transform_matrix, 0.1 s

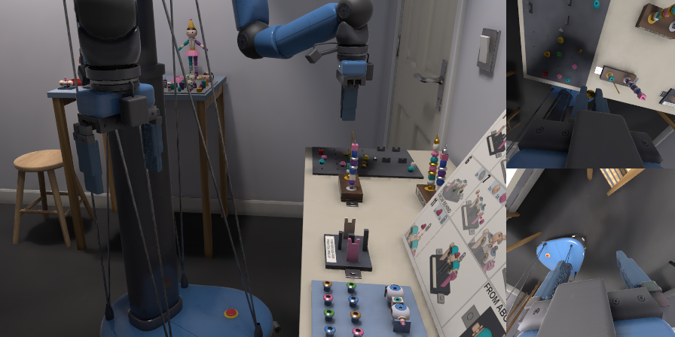R 373 -410 168, 0 0 -100, 0 -100 0, 94. L 451 146 154, 0 0 -100, 59 -81 0, 15. Base. Camera 887 -777 403, -57 74 -36, 80 61 -1
right matrix: 1.000 0.000 0.000 0.373 0.000 -1.000 -0.001 -0.410 0.000 0.001 -1.000 0.168; gripper: 0.094
left matrix: 0.811 0.585 0.001 0.451 0.585 -0.811 0.004 0.146 0.004 -0.003 -1.000 0.154; gripper: 0.015
base: 0.000 0.000 0.000

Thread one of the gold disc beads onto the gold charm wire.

right matrix: 1.000 0.000 0.000 0.373 0.000 -1.000 0.000 -0.410 0.000 0.000 -1.000 0.168
left matrix: 0.811 0.585 0.000 0.478 0.585 -0.811 0.001 0.113 0.001 -0.001 -1.000 0.162; gripper: 0.000
